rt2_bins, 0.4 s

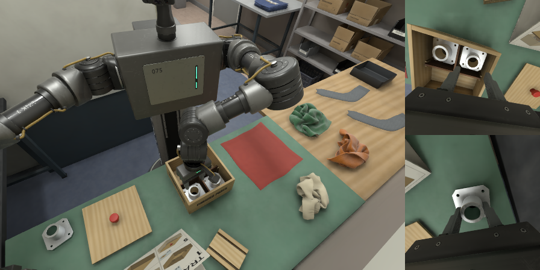R 527 -592 879, 0 1 -100, -7 -100 -1, 47. L 416 -33 972, 1 0 -100, 23 -97 0, 55. Base. Camera 728 -149 1639, -58 26 -77, 37 93 4

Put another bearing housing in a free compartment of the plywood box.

0 128 128 154 128 128 128 168 128 128 128 128 128 128 127 128 128 128
